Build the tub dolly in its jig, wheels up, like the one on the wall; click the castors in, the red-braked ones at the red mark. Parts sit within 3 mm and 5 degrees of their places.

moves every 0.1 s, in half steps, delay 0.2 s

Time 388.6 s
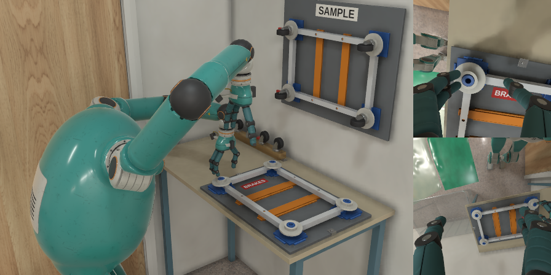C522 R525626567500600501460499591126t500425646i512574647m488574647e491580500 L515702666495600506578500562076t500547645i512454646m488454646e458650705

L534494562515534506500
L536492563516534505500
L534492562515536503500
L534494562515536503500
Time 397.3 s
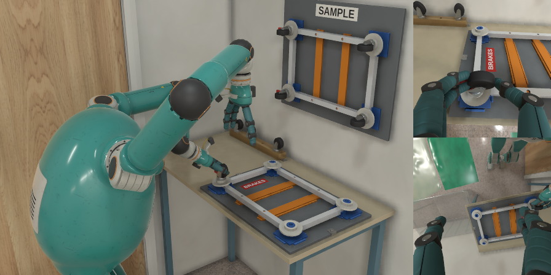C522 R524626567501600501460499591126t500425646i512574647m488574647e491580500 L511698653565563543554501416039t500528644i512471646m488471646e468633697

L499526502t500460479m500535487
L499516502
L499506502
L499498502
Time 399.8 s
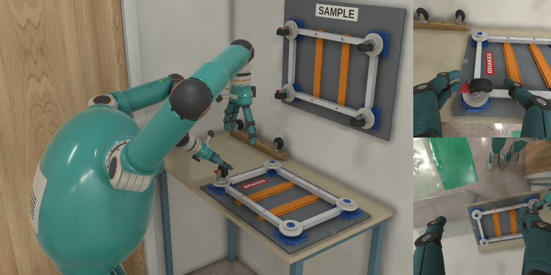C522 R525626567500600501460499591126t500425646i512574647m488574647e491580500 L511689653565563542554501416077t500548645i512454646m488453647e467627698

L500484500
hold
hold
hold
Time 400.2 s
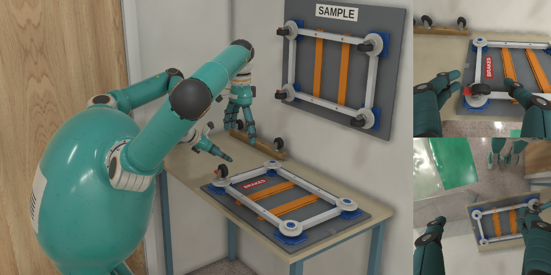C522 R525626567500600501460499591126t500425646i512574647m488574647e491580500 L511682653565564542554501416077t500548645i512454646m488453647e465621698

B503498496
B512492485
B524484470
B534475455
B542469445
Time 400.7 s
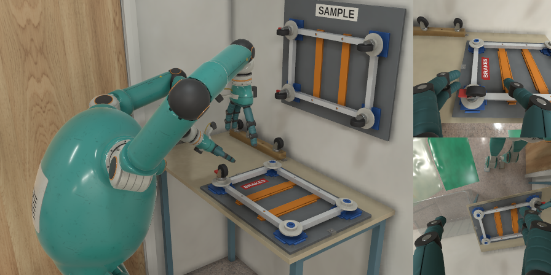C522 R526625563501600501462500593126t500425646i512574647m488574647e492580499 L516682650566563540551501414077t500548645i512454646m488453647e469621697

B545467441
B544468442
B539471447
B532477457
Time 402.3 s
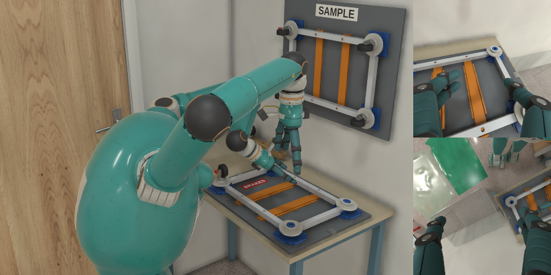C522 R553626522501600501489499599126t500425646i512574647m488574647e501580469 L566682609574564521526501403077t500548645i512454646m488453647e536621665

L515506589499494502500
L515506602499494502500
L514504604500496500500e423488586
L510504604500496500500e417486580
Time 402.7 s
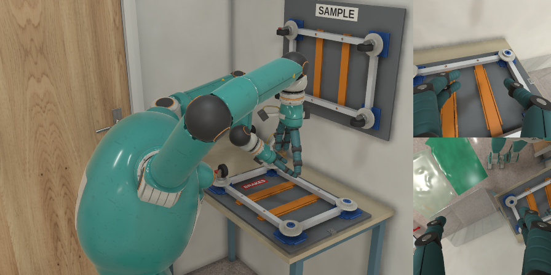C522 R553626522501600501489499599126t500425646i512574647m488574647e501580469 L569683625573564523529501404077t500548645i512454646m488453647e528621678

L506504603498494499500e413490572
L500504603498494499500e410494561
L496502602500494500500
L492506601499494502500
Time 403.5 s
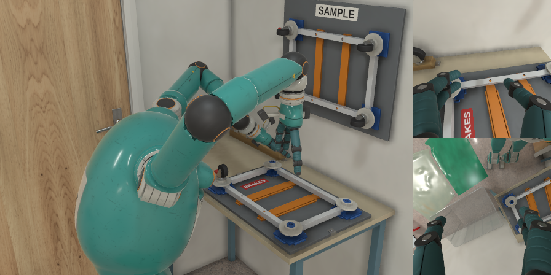C522 R553626522501600501489499599126t500425646i512574647m488574647e501580469 L569685670571565528537501407077t500548645i512454646m488453647e490617707

L489504602500494500500
L489504602500494500500
L489504602500494500500
L490504600500494500500
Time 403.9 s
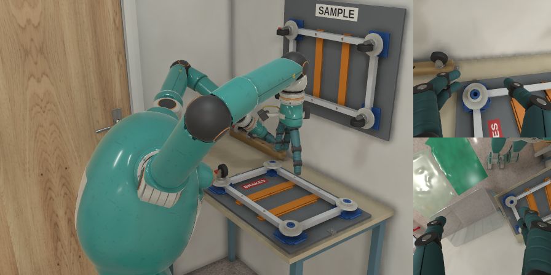C522 R553626522501600501489499599126t500425646i512574647m488574647e501580469 L566686692569565531541501409077t500548645i512454646m488453647e472616711

L490504600499494502500
L490504600499494502500
L489504602498494499500
L488504601498494499500
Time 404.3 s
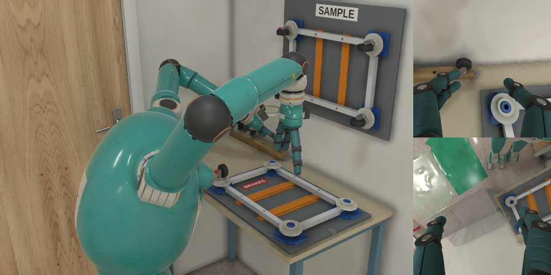C522 R553626522501600501489499599126t500425646i512574647m488574647e501580469 L564687714567566534545501411077t500548645i512454646m488453647e462615711

L486504601500494500500
L484504600500494500500
L480504599500494500500
L474504599500494500500
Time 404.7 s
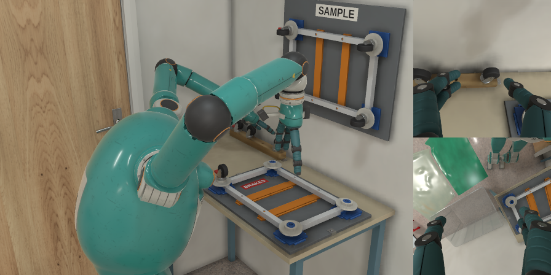C522 R553626522501600501489499599126t500425646i512574647m488574647e501580469 L561688736566566536548500412077t500548645i512454646m488453647e458614711

L470504597500494500500
L470504591
L470504583499496502500
L471506575501494503500
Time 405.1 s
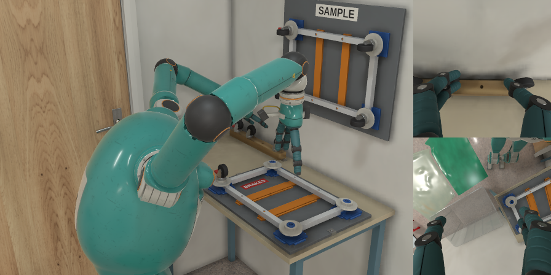C522 R553626522501600501489499599126t500425646i512574647m488574647e501580469 L555689757564566538552499414077t500548645i512454646m488453647e458614711

L475510561
L480516548500498500500
L487522532500498500500
L495522515
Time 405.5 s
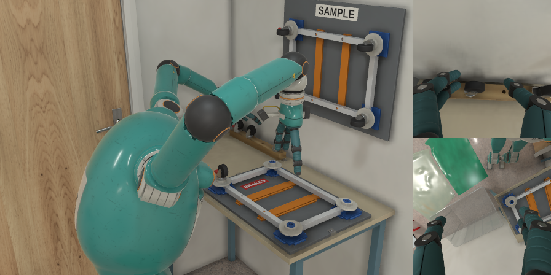C522 R553626522501600501489499599126t500425646i512574647m488574647e501580469 L549691772562567540554500416077t500548645i512454646m488453647e460615711

L499514504
L497504501
hold
hold
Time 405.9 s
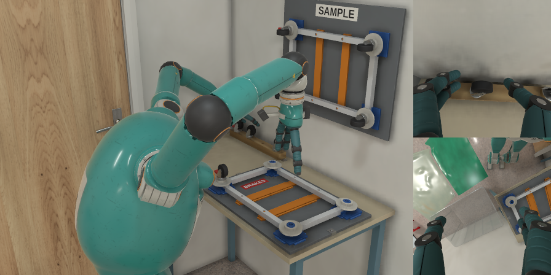C522 R553626522501600501489499599126t500425646i512574647m488574647e501580469 L548695775562567541555500416077t500548645i512454646m488453647e462617712

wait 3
L500502500
hold
L498502499
hold
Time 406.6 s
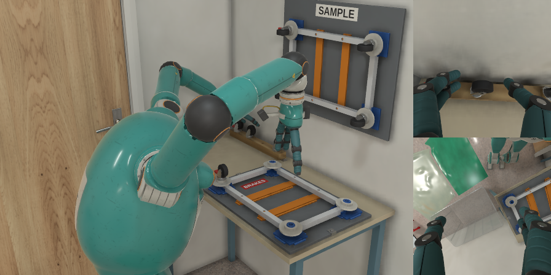C522 R553626522501600501489499599126t500425646i512574647m488574647e501580469 L548695775562567541555500416077t500548645i512454646m488453647e462617712

hold
L501512498t500498500i500502500m500502500
L499524496503498499500t500489500i500510500m500510500
L499534496t500488500i500512500m500512500
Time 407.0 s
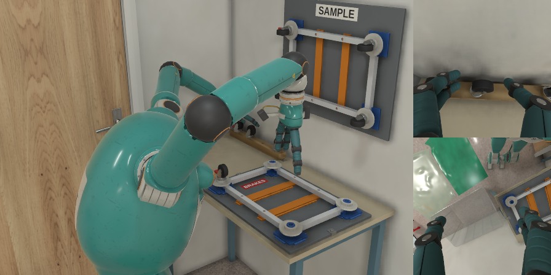C522 R553626522501600501489499599126t500425646i512574647m488574647e501580469 L548695775562567541555500416077t500548645i512454646m488453647e462617712

L501534496t500489500i500512500m500512500
L501530498t500489500i500512500m500512500
L500524500t500496500i500503500m500504500
L498514499t500487497i500509498m500509498
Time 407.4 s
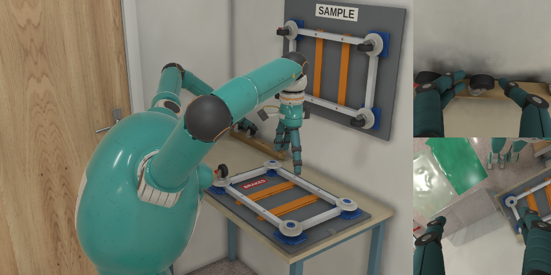C522 R553626522501600501489499599126t500425646i512574647m488574647e501580469 L548701774562566541555500416056t500537646i512464646m488464647e464619712

Lt500472490i500521494m500521494
Lt500458478i500534487m500534487
L500498500t500456476i500536486m500535486
L500484500i500537485m500536485
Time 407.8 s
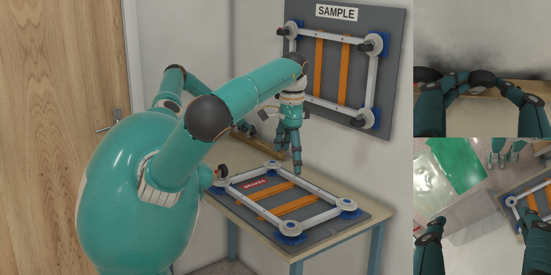C522 R553626522501600501489499599126t500425646i512574647m488574647e501580469 L548704774563566542555500416042t500530645i512470646m488471646e466620712

L499466502
L499452502
L499444496
L506440483
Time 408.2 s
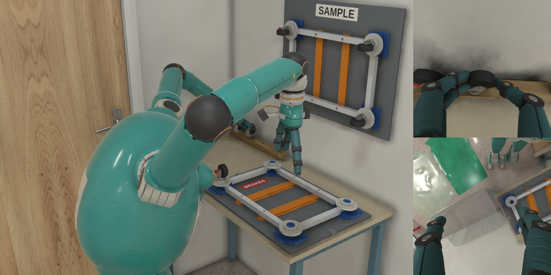C522 R553626522501600501489499599126t500425646i512574647m488574647e501580469 L548701774562566541555500417040t500528644i512471646m488471646e464619712

L515444469
L523464451
L528484435
L530496428
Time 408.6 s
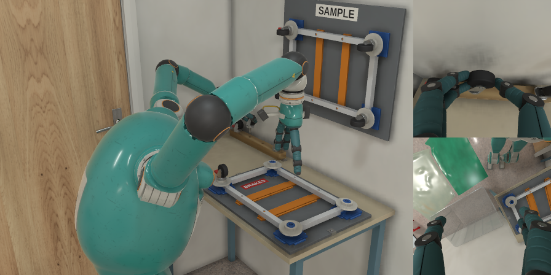C522 R553626522501600501489499599126t500425646i512574647m488574647e501580469 L549689771562566542556501417040t500528644i512471646m488471646e458615711

L537498415498502499500
L541498402
L545498397
L545500397
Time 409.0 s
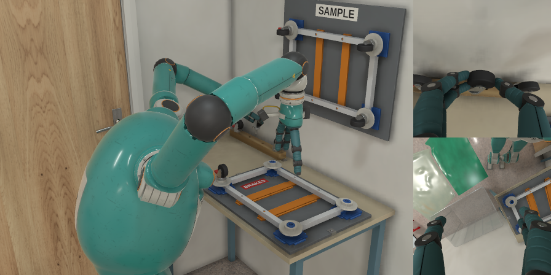C522 R553626522501600501489499599126t500425646i512574647m488574647e501580469 L555687755562566542555501417040t500528644i512471646m488471646e457613710

L545500397
L543498396
L543500396
L543500396
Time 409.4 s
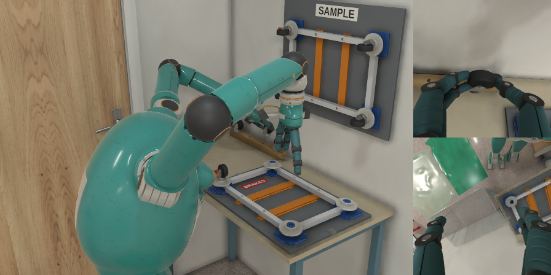C522 R553626522501600501489499599126t500425646i512574647m488574647e501580469 L565687733563566542555500417040t500528644i512471646m488471646e462615711

L545500397
L545500397
L543500396499500502500
L543498396
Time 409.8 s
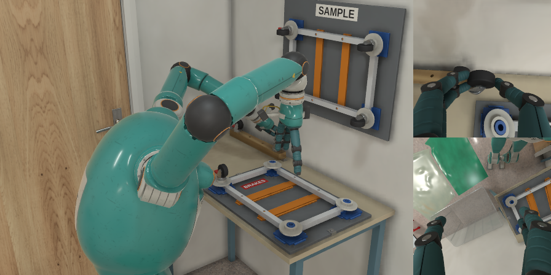C522 R553626522501600501489499599126t500425646i512574647m488574647e501580469 L575686710563566542555500417040t500528644i512471646m488471646e475618711

L543498396
L542500398500502500500
L543498396
L543498396
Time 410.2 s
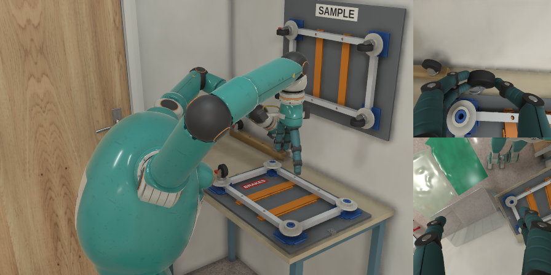C522 R553626522501600501489499599126t500425646i512574647m488574647e501580469 L584686688562566542555500417040t500528644i512471646m488471646e493624707

L545500397e588514443
L545500397e585510435
L542498398e580512430
L542500398
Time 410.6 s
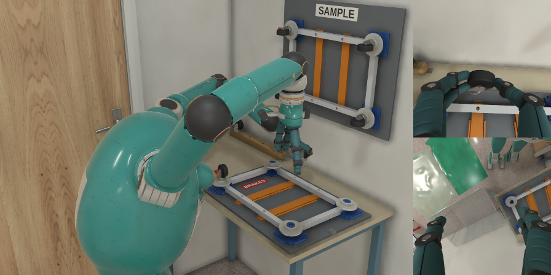C522 R553626522501600501489499599126t500425646i512574647m488574647e501580469 L594686666563566541555500416040t500528644i512471646m488471646e512629697

L543500396
L543496396
L543498396
L542500398
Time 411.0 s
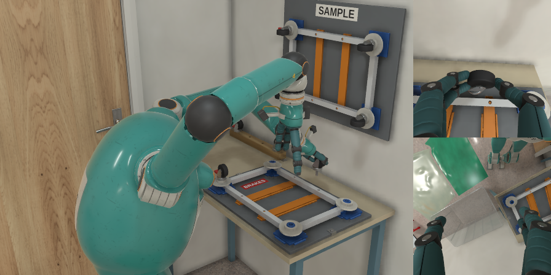C522 R553626522501600501489499599126t500425646i512574647m488574647e501580469 L604686643563566541555500416040t500528644i512471646m488471646e528632681

L542498398
L542500400
L536498411498502499500
L528502429
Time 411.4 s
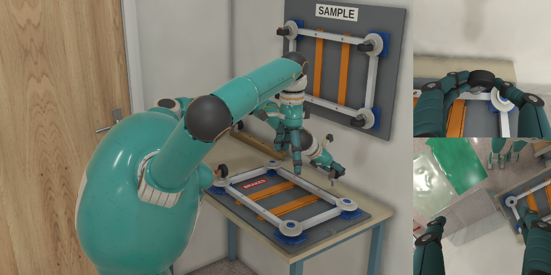C522 R553626522501600501489499599126t500425646i512574647m488574647e501580469 L613686621562566541555500416040t500528644i512471646m488471646e539635660

L518512458
L509520480
hold
L500502500
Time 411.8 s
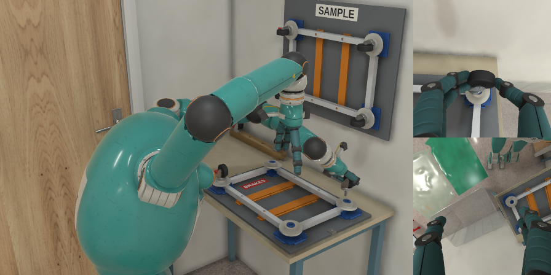C522 R553626522501600501489499599126t500425646i512574647m488574647e501580469 L619687605563567540554500416040t500528644i512471646m488471646e543637644

hold
hold
hold
L500500500
hold
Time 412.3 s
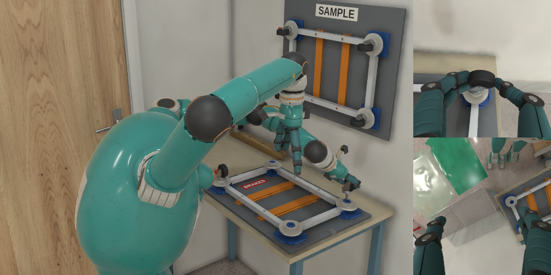C522 R553626522501600501489499599126t500425646i512574647m488574647e501580469 L620689605563567540554499416040t500528644i512471646m488471646e543638643

hold
L502498501
hold
L500498500
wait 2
L500504500504500501500
L501512498509500499500
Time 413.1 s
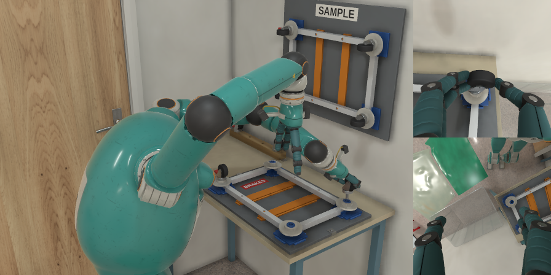C522 R553626522501600501489499599126t500425646i512574647m488574647e501580469 L620689605563567540554499416040t500528644i512471646m488471646e543638643

L501518498
L500522500
L501522503502500501500
L500524500
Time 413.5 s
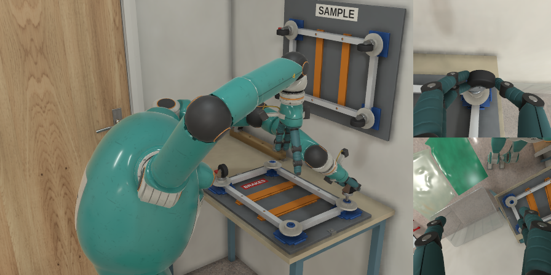C522 R553626522501600501489499599126t500425646i512574647m488574647e501580469 L620691605563565543554502416040t500528644i512471646m488471646e544639641

L500524500
L500522500
L500522500
L499524502t500458478i500537484m500537484
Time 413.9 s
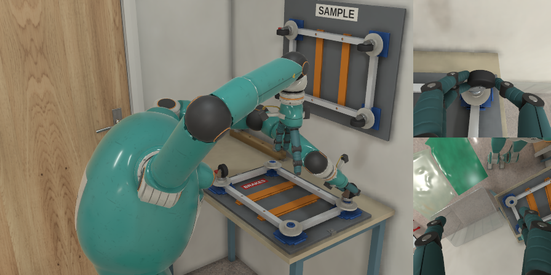C522 R553626522501600501489499599126t500425646i512574647m488574647e501580469 L620697605563565543554503416040t500528644i512471646m488471646e543642640

L497530501
L499540502
L499542502t500457477i500537486m500536486
L499540502499500504500
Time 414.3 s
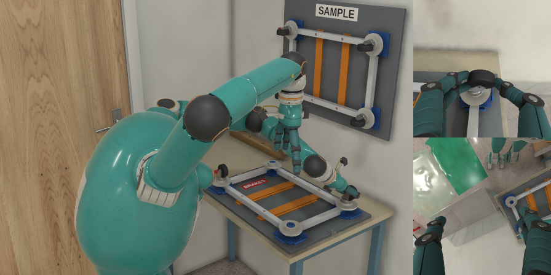C522 R552626522501600501489499599126t500425646i512574647m488574647e501580469 L620699605564563543554503416040t500528644i512471646m488471646e543644639

L499534502
L499526502
L501514503
L501500503
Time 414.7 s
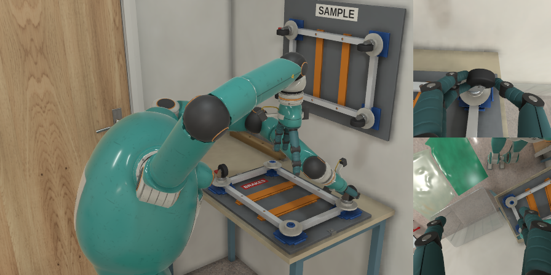C522 R552626522501600501489499599126t500425646i512574647m488574647e501580469 L620700605564563544555502416039t500527644i512470646m488473645e543644639

L501492503
L503486503t500459478i500537486m500532487
L503484503
hold
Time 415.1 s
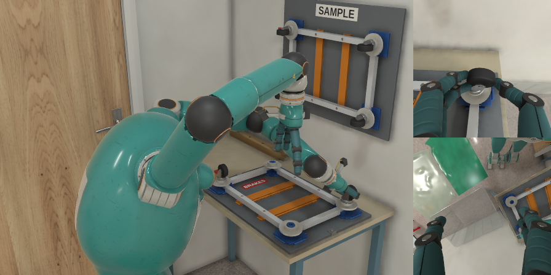C522 R553626522501600501489499599126t500425646i512574647m488574647e501580469 L620699605563564543555503416038t500527644i512470646m488474645e543644639

Lt500460480i500536486m500531488
L502496501
hold
Lt500462480i500536486m500530488
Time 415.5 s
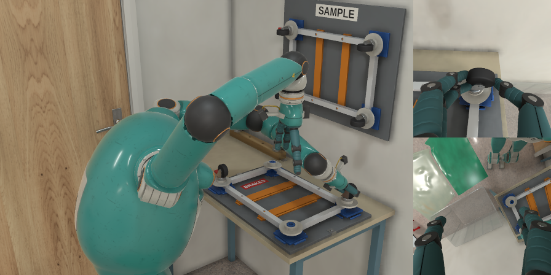C522 R553626522501600501489499599126t500425646i512574647m488574647e501580468 L620697605563565543555503416038t500527644i512469647m488474645e543643640

Lt500462481m500529489
Lt500463481
Lt500464483i500534488m500527490
L502502501t500482494i500517496m500514497
L502508501t500501500i500500501m500500501
L502510501t500502500i500499500m500499500
Lt500502500i500497500m500497500
Lt500502500i500496500m500496500
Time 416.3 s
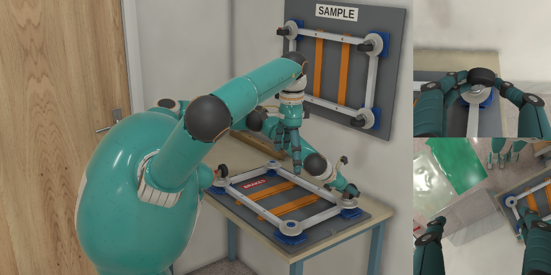C522 R553626522501600501489499599126t500425646i512574647m488574647e501580469 L620698604563564543555503416041t500529644i512468647m488473646e543643640

L501502503t500509500i500491499m500490500
R500500500 L499498502t500519501i500485500m500480500
Li500489500m500484501
L500488500t500510501
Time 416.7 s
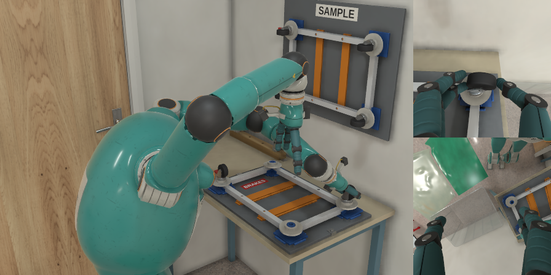C522 R553626522501600501489499599126t500425646i512574647m488574647e501580469 L620698605563564543554503416054t500535644i512462647m488466646e543643640

L500472500m500498500
L495456509
L489444522
L479452550
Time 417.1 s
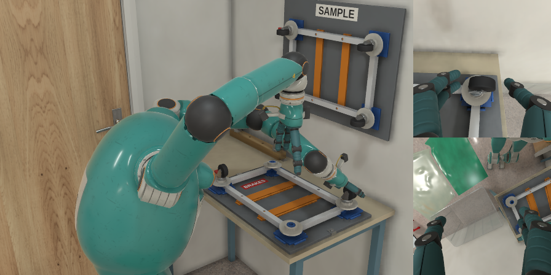C522 R553626522501600501489499599126t500425646i512574647m488574647e501580469 L620694605563564543554503416078t500549645i512453647m488453647e543642640

L468472576
L459490592
L457498597
L457500599499498502500
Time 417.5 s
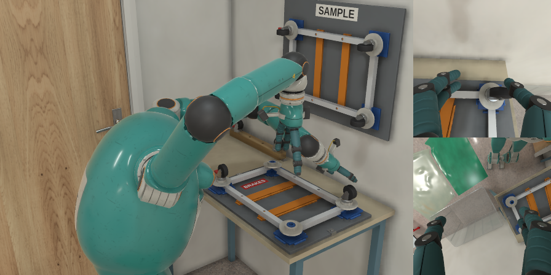C522 R553626522501600501489499599126t500425646i512574647m488574647e501580469 L614686618564564543554503416078t500549645i512453647m488453646e541635653

L457500599
L457500599e445480589
L457502599e438480585
L457500599e431482580
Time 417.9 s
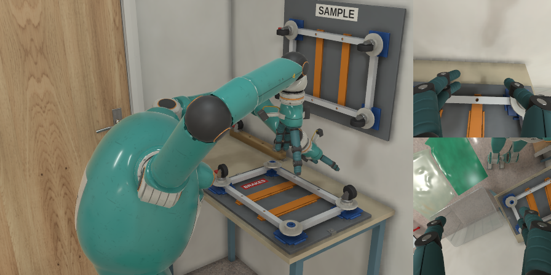C522 R553626522501600501489499599126t500425646i512574647m488574647e501580469 L605686639563565543555503416078t500548645i512453647m488453646e533633674

L457500599497500501500e427484575
L457502599e422484571
L455502599e418484563
L457498597e414480556
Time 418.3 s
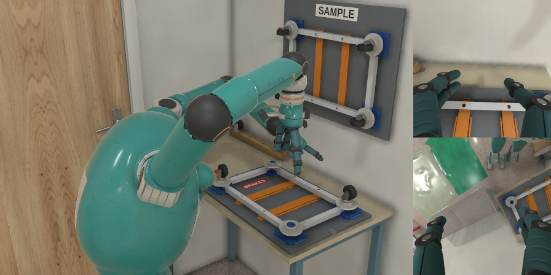C522 R553626522501600501489499599126t500425646i512574647m488574647e501580469 L595686661563565542554502416078t500548645i512453647m488453646e518629692

L457498599e413478547
L457500599
L457500599
L457500599
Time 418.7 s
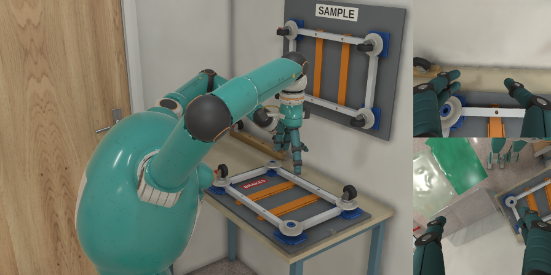C522 R553626522501600501489499599126t500425646i512574647m488574647e501580469 L585685682563565542554502416078t500548645i512453647m488453646e499625704

L455500599498498499500
L455500599
L457500597
L457500599
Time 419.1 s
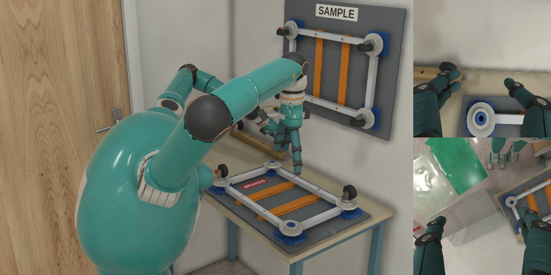C522 R553626522501600501489499599126t500425646i512574647m488574647e501580469 L575685704563566542555501416078t500548645i512453647m488453646e480620710

L457500599
L457500599
L457498599
L457498599
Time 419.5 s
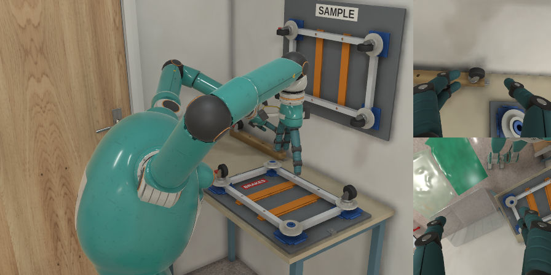C522 R553626522501600501489499599126t500425646i512574647m488574647e501580469 L566686725562566542555501416078t500548645i512453647m488453646e465615711

L457500599
L455500599
L455500599498500499500e482498498
L460500590
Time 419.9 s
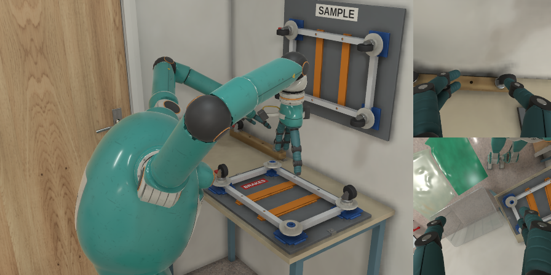C522 R553626522501600501489499599126t500425646i512574647m488574647e501580469 L556685747562566542555501416078t500548645i512453647m488453646e456612710

L468498578
L468502570
L472498565
L473498563
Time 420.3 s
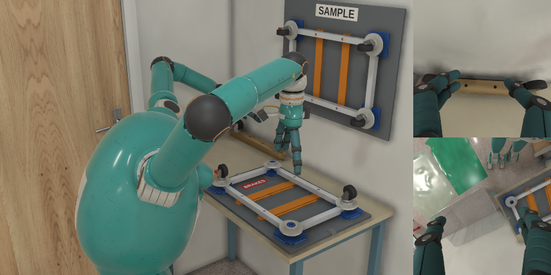C522 R553626522501600501489499599126t500425646i512574647m488574647e501580469 L548685765563566541555500416078t500548645i512453647m488453646e454611710

L474498561
L474500561
L472502565499498502500
L470502566
